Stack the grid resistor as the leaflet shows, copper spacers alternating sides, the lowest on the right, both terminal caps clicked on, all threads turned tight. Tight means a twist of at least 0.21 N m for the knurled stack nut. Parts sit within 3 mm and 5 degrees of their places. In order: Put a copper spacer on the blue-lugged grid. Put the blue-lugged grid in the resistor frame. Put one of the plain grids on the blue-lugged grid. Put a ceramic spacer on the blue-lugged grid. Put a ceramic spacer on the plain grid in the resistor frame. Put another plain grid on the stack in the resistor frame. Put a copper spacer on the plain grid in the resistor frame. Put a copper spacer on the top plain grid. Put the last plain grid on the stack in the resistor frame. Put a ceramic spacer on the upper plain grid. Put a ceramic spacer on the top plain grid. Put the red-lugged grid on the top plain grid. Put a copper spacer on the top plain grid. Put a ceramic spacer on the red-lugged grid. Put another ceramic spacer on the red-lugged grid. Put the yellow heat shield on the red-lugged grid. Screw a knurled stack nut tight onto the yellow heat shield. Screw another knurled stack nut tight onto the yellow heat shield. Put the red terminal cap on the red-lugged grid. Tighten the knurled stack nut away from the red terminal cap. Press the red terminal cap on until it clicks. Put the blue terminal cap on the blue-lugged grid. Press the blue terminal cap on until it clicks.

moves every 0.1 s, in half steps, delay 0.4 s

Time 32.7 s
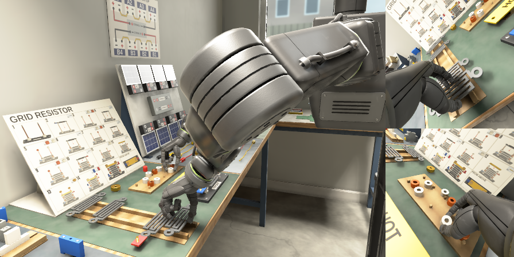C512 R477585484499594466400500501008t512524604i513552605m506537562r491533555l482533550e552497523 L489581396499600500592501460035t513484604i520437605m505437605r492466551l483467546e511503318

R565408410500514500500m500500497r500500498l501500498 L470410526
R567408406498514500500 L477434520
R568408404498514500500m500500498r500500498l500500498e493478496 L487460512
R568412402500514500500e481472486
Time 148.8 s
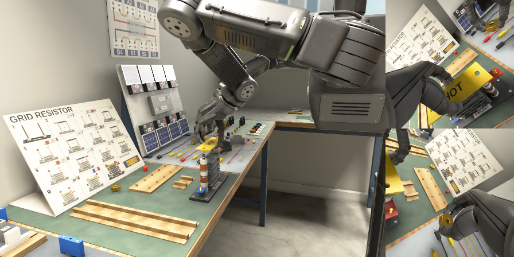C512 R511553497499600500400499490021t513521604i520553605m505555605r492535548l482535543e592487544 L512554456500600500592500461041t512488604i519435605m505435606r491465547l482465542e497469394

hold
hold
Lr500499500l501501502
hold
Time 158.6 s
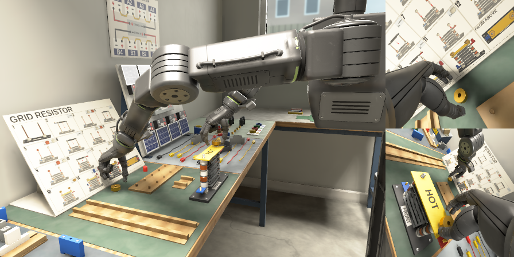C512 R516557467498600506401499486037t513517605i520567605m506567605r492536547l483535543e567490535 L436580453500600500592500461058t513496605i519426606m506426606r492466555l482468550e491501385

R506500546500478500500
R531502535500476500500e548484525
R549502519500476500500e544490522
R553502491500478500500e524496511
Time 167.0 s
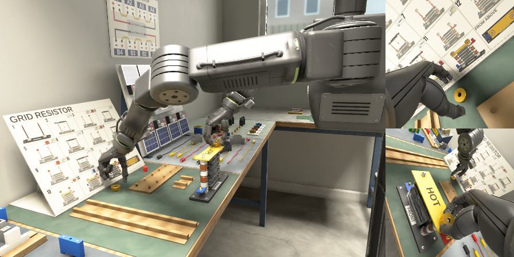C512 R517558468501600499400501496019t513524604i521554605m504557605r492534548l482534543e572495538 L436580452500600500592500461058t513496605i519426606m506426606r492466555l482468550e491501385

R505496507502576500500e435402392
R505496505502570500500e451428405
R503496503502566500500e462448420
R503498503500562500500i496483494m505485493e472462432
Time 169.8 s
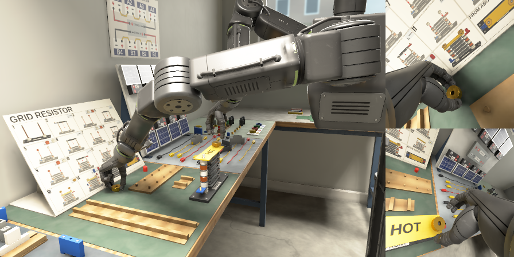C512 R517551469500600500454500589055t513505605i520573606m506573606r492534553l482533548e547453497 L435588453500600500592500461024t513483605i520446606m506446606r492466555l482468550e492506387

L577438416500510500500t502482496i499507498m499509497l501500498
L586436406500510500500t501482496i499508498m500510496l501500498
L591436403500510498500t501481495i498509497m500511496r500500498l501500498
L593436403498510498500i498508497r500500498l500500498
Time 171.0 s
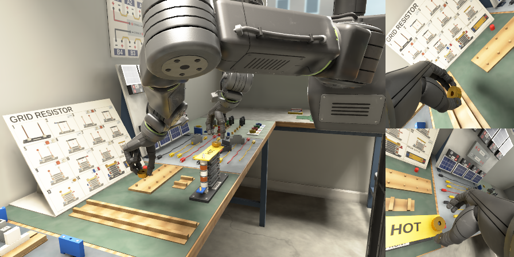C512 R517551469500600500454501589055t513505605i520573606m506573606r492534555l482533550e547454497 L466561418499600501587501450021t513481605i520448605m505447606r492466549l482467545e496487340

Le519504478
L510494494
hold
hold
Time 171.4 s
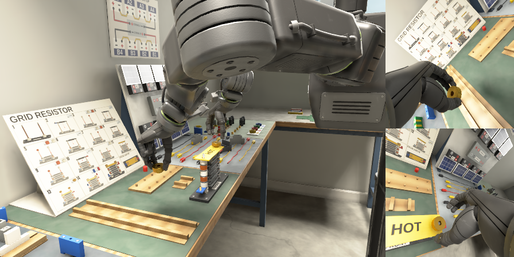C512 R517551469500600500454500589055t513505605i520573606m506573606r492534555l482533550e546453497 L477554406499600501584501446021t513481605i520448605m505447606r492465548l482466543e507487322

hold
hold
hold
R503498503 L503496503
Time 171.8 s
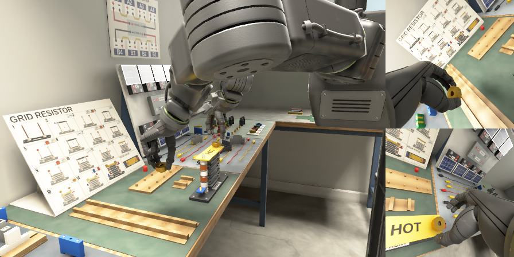C512 R517551469500600500454500589055t513505605i520573606m506573606r492534555l482533550e546453497 L479553404500600500584500446021t513481605i520448605m506447606r491465547l482465543e510487319

hold
hold
R503500503 L503498503
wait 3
R504498501500486500500t500502500i500497500m500496500
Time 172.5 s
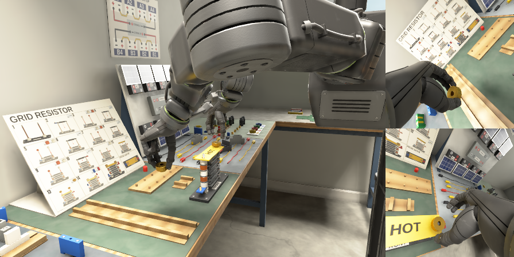C512 R517551469500600500454500589055t513505605i520573606m506573606r492534555l482533550e546453497 L479552404500600500584500446021t513481605i520448605m506447606r491465547l482465543e510487319

R504498501500472500500t500504500i500496500m500495500 Lt501481495i499507498r500499499
R504500501500450500500i500496500m500495500
R504500501500434500500t500504500i500495500m500496500e526512551
R502500500500424500500t500503500
R502500500500418502500t500504500
R502500500500416502500t500504499i500498499m500497499e545526583
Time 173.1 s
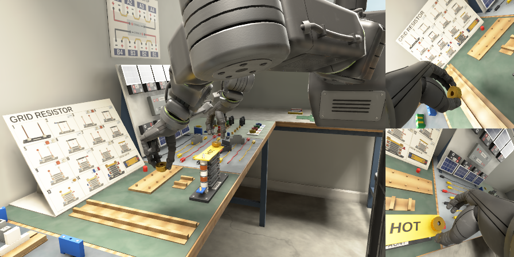C512 R517551469500600500451500587052t513506605i520571606m506571606r492534555l482533550e547453498 L479553404500600500584500446021t513481605i520448605m506447606r491465547l482465543e509487319

R504500501500414502500t501514498i499493499m499493498r500500498l500500498e555548604
R504502501500414500500t500502500i500499500m500499500r500501500l500499500e565566616 L502498500
R503500503500414500500t500497501i500502501m500503501r500500501l500500501e574572610
R503502503500414502500t499494501r500500501e577572599
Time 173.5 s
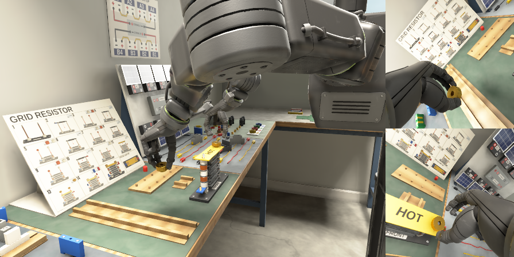C512 R517551469501600500419501559042t513511605i520566606m506566606r492534555l482533550e551454506 L479552404500600500584500446021t513481605i520448605m506447606r491464547l482465542e510488319

R502500502498414502500i500502500m500502500e576566582
R502500502498416502500e568556564 Li499506498m499512494
R502500502498418502500e557544547
R502500500500420502500e542530532
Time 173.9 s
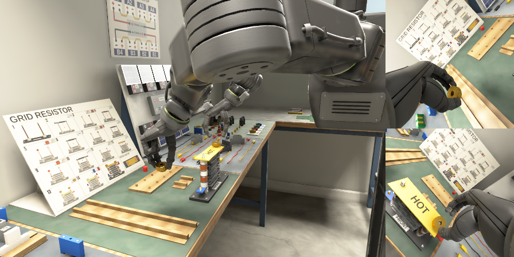C512 R517551469501600500401501514035t513516604i520564605m505564605r492534555l482532550e561462523 L479552404500600500584500446021t513481605i520448605m506447606r491464547l482465542e510488319

R502500500500422500500e527516518
R500500500500424500500e511504506
R500498500500426502500e505508505
R498498500498428502500e499522506
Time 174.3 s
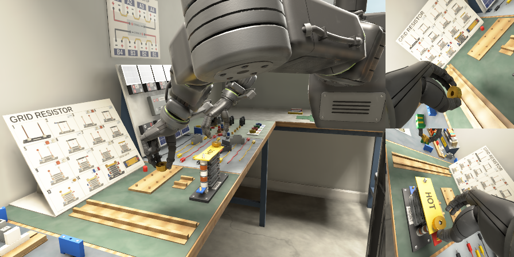C512 R517551469501600501406501467039t513513605i520566605m505566605r492534555l482533550e572471534 L479552404500600500584500446021t513481605i520448605m506447605r491464547l482465542e510488319

R500500498498428502500
R502502498498428502500
R502502498498428502500
R504500499498428502500
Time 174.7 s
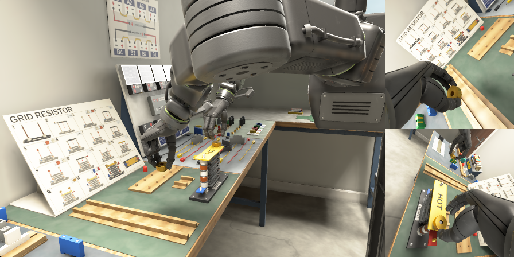C512 R518552469501600501428502430039t513513605i520566605m505566605r492534555l482533550e576473536 L479552404500600500584500446021t513481605i520448605m506447605r491464547l482465542e510488319

R504500499500426500500
R505506497500426500500e461532483
R503512497500432500500
R500526498500452500500
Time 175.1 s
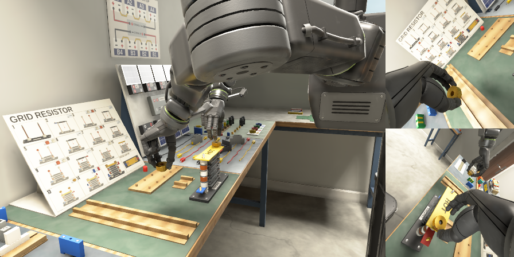C512 R517552469500600501461501408039t513513605i520566605m505566605r492534555l482533550e575480538 L479552404500600500584500446021t513481605i520448605m506447605r491464547l482465542e510488319

R502536500
R502532500
hold
hold
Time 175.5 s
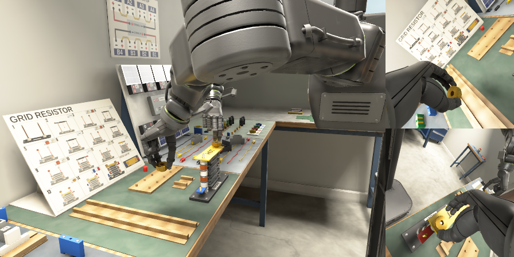C512 R517553469500600500500500400039t513513605i520566605m505566605r492534555l482533550e570486536 L479552404500600500584500446021t513481605i520448605m506447605r491464547l482465542e510488319

hold
hold
hold
hold
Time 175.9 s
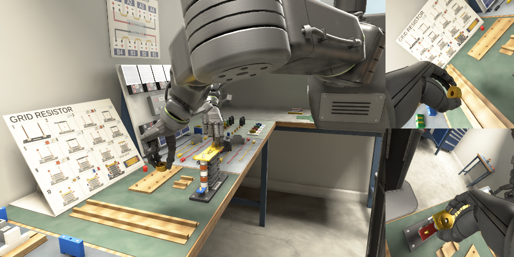C512 R517558469500600500512500401039t513513605i520566605m505566605r492534555l482533550e567490535 L479552404500600500584500446021t513481605i520448605m506447605r491464547l482465542e510488319

Rt500506500i500495500m500495500
hold
Rt500506500i500495500m500495500
Rt500506500i500495500m500495500
Rt500505500i500495500m500495500
Rt500500499i500495500m500495500
Ri500495500m500499500
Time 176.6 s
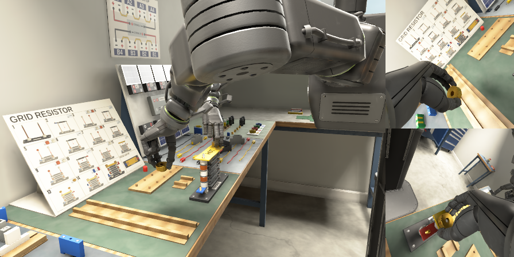C512 R517558469500600500512500401032t513517605i520562605m505562605r492534555l482533550e567490535 L479552404500600500584500446021t513481605i520448605m506447605r491464547l482465542e510488319

Rt501515496i499494498m500494498r500500499l500500499
Rt503528490i499489496m499489495r500500497l500500498
R502500500500502500500t504537484i498484494m499484493l501500498
R502498500498516500500l501500498
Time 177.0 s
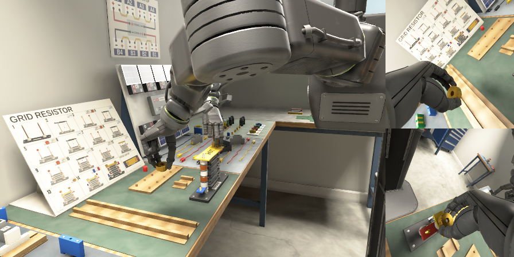C512 R517558469500600500512500401024t513520605i520557606m505558606r492534555l482533550e567490535 L479552404500600500584500446021t513481605i520448605m506447605r491464547l482465542e510488319

R502498498500530502500r500500498l501501498
R502498498500542502500m500484492r500500498e520484511
R500498498500546502500r500500498l500500498
R500498500500548500500
R500498500500550500500t508534484m498482492r500500498l500500498
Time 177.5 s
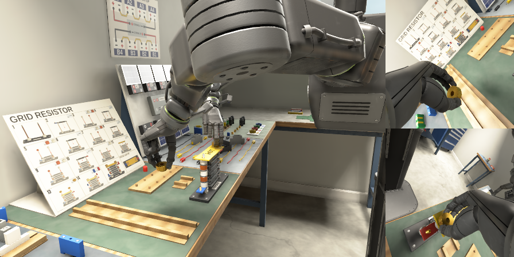C512 R517558469500600500510500400020t513523604i520555605m505556605r492534553l482533548e567490535 L479552405500600500584500446021t513481605i520448605m506447605r491464547l482465542e510488319

R498498500500550500500
R498498500500550502500t512533485r500501498l500500498e510464500
R498498500500540502500t514533485l500501498
R498498500500530502500
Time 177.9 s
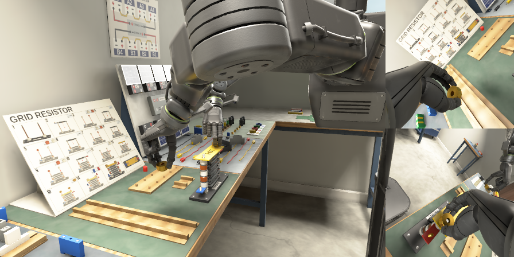C512 R518558469500600500486500401020t508523604i521554605m507558605r492534551l482533546e571487537 L479552404500600500584500446021t513481605i520448605m506447605r491464547l482465542e510488319

R498498500500522500500t516533484r499501499
R500500500500498500500
Rt518533484i495486494l500501500
hold
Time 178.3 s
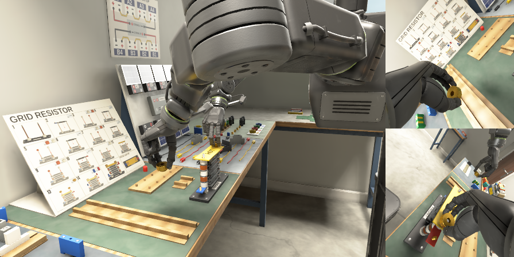C512 R518558469500600500463500407018t505524603i522553605m504557605r492534549l482534544e573482537 L479552404500600500584500446021t513481605i520448605m506447605r491464547l482465542e509488319

hold
Rt518534484i496485494r500501499
R502500498500500500500
Rt519534483i496484494
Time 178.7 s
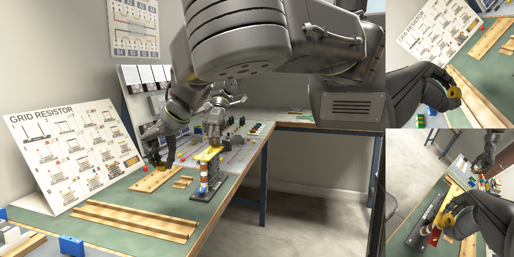C512 R518558469500600500457500410018t506524603i522553605m504557605r491535548l482535543e573482537 L479552404500600500584500446021t513481605i520448605m506447605r491464547l482465542e509488319

hold
Lt502481495i499505499m499513494
Rt514530487i497486495m501484493
R500500500t506514496i499494498m501493497 L512498513500500502500
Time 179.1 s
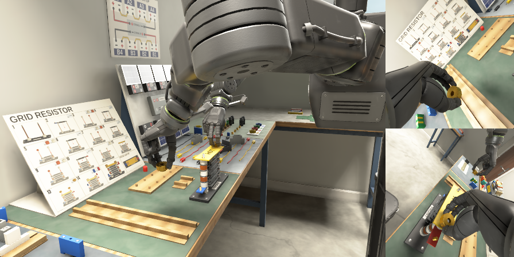C512 R518558469500600500459500409019t507524604i521554605m503557605r491536547l482535543e573482537 L479552404500600500584500446021t513481605i520448605m506447605r491464547l482465542e509488319

R500500500502504500500t499500500i500501500m500501500 L525498534497500503500
Rt500499500 L543498565494500509500
R500498500t501499500i499502500m500502500 L560498591492502510500
R500488500t501499500i499502500m500502500 L572496610489502514500e415486647
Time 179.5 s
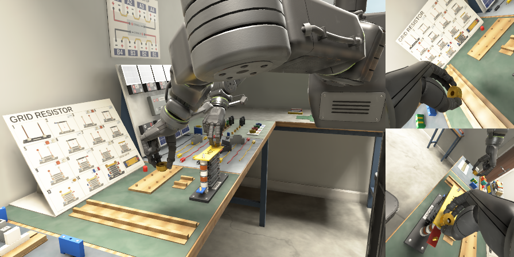C512 R518558469500600500459500409020t510523604i520554605m503557605r491536547l482535543e573482537 L479552405500600500584500446021t514481605i520448606m506447605r491464547l482465542e510488319

R502474502t501496500i500504500m500504500r500500501 L580496620489502514500e418466681
R502466511498510500500t503490500i500511500m501509500l500500502 L582496620489502514500e436444709
R503466523498524500500t503489500i500511500m501510500r500498505l501498504e532486511 L581496616491502514500t499480495m499512494e462426721
R502474539500544500500t503493500m502506500r500499503l501498505e551500521 L569496597491502512500e489428694
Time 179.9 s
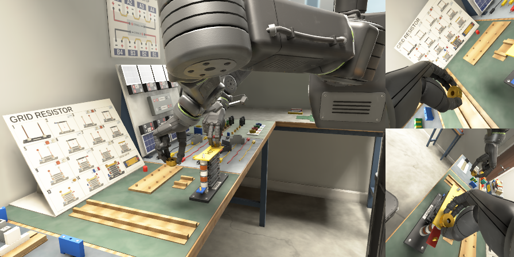C512 R518558469500600501458501409025t508520604i520557605m503559605r491536547l482535543e573482537 L485552415495600496584502446021t515481605i520448606m506447605r491464547l482465542e503487328

R500480555500562500500t501498500m501501500r500499505e564514526 L553496575494502511500e507438655
R498486565500574502500t501500500m501499500r500499504l500500502 L533498544e512460595
R497490571500582502500
R497492571500584502500l500500501 L507498504
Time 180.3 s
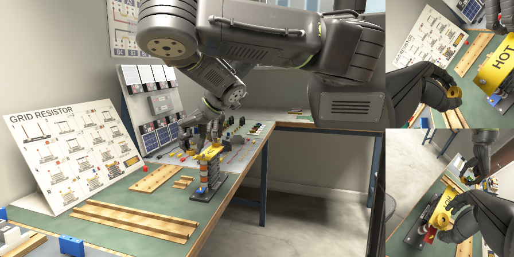C512 R517553471500600500451500413045t511510604i520567605m504569605r491535550l482534546e576479538 L498552434487599490583505445021t514481605i520448606m506447605r491464547l482465542e491480359

R495492571500586500500r500500501 L502498498500500500500
R496494573500586500500 L500498498
R496496575500586500500
R496498573502582500500l500499501
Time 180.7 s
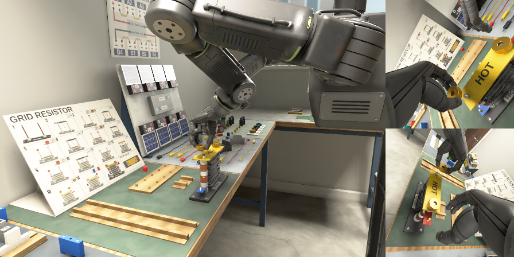C512 R517551482500600500421500439046t513510604i520569605m505569605r491534555l482534549e586481542 L503552442484598488583507444021t514481605i520448606m506447605r491464547l482465542e492472379

R497500569502578500500
R498500557502566500500
R499502543502552500500e500502502
R500502527502532500500e494498499
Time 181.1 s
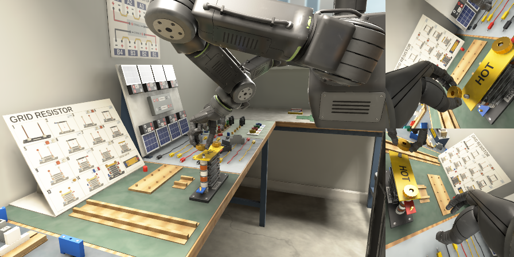C512 R517551494500600500401500483046t513510604i520569605m505569605r491534555l482533549e595485544 L503552442484598488583507444021t514481605i520448606m506447605r491464547l482465542e493471380

Lt499481494
R502498502500506500500
R500498498
hold
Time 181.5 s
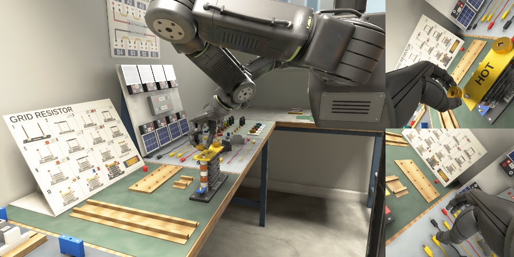C512 R516551504500600500402500519046t513510604i520569605m505569605r491534555l482532550e597487545 L503552442484598488583507444021t514481605i520448606m506447605r491464547l482465542e493471380

hold
hold
hold
R501500494 L499500496
hold
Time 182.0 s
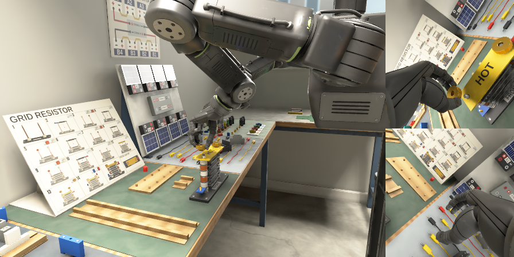C512 R516551505500600500403500523046t513510604i520569605m505569605r491534555l482532550e597487545 L503552442484598488583507444021t514481604i520448606m506447605r491464547l482465542e493471380

hold
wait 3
L504500499505500497500e500496498
L508500500510500494500e501492494
L510500500512500490500e502488490
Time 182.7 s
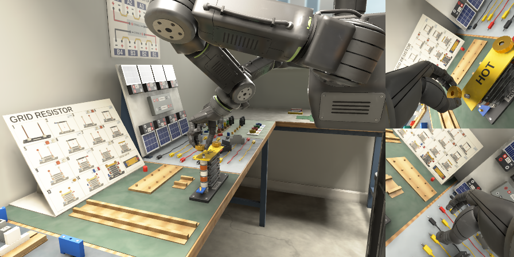C512 R516551504500600500403500523046t513510604i520569605m505569605r491534555l482532550e596487545 L503552441484598488583507444021t514481604i520448606m506447605r491464547l482465542e492472379

L510502500512500490500e505488495
L508506500e504486501
L504508499e506486510
L502508498e507486514
L502510498e505490513
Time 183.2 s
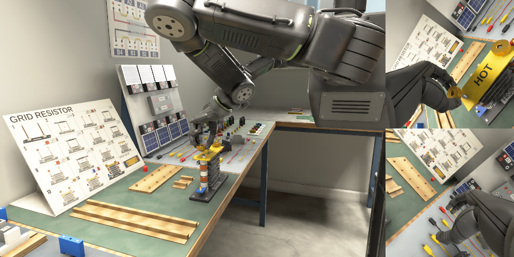C512 R516551504500600500403500523046t513510604i520569605m505569605r491534555l482532550e596486545 L504552442487599492583506444021t513481604i520448606m506447605r491464547l482465542e493470379

L502510498
L501510496
L501512496
L501512496
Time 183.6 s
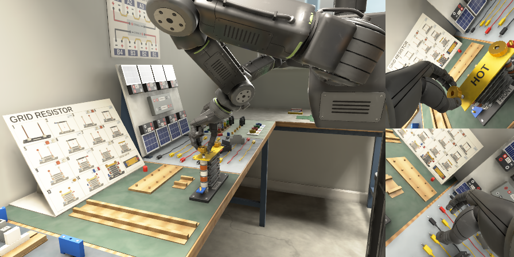C512 R516551504500600500403500523046t513510604i520569605m505569605r491534555l482532550e596487545 L505554442489599495583506444021t513481604i520448606m506447605r491464547l482465542e493468380

L500512498
L500510498
hold
L501498496
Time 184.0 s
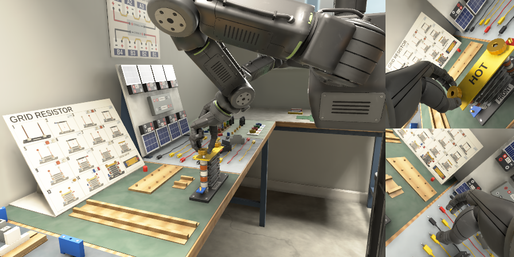C512 R516551504500600500403500523046t513510604i520569605m505569605r491534555l482532550e596487545 L505555442489599495583506444021t513481604i520448606m506447605r491464547l482465542e494468381

hold
hold
hold
Lt499481495i499506498
hold
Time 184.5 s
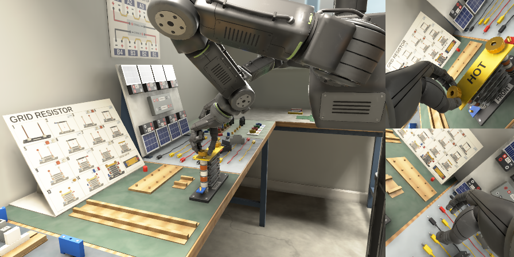C512 R516551504500600500403500523046t513510604i520569605m505569605r491534555l482532550e596487545 L505557442489599495583506444021t513481604i520448606m506447605r491464547l482465542e493469381

Lt501500500i500496500m501496499l501500500
Lt501500500i499496500
Lt500499500
Lt499499500i499496500m501496500
Li501495500m500495501
Li502495501m500494501
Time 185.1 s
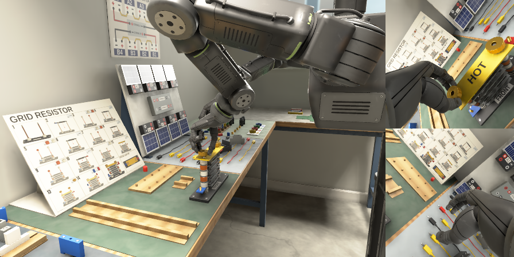C512 R516551504500600500403500523046t513510604i520569605m505569605r491534555l482532550e596487545 L505557442489599495583506444024t514482604i521446606m506445605r491464547l482465542e493469381

L500500498i502494501m500494501
Li501494500m500494500
hold
hold
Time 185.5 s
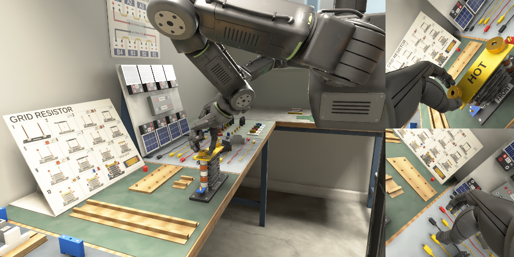C512 R516551504500600500403500523046t513510604i520569605m505569605r492534555l482532550e596487545 L505556442489599495583506444030t514483605i520441606m507440605r491464547l482465542e493469381

hold
hold
L482500488506498489500
L465500480511496480500
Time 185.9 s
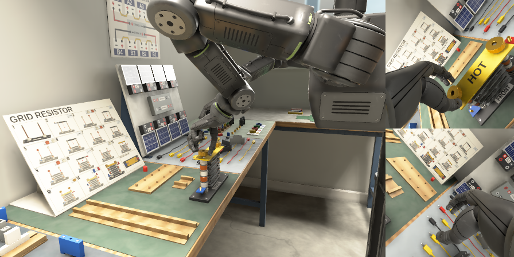C512 R516551504500600500403500523046t513510604i520569605m505569605r491534555l482532550e596487545 L505557442489599495583506444037t514483605i522434606m507433605r491464547l482465542e493469381

L452500486511494480500
L449502501e494516454
L464502525505496495500e493526492
L482500543502494498500e493524521
L511498545
